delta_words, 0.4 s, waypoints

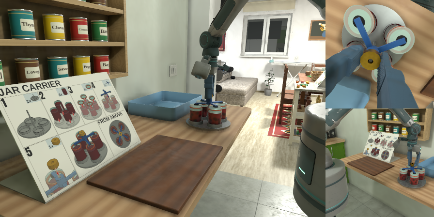R 211 222 1098, 1 100 0, -36 0 -93, 31. Base. Camera 361, 0 25 97, 100 0 0

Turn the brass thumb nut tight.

R left 8 away 10 tipaway 1 cw 52 close 12 B500500500
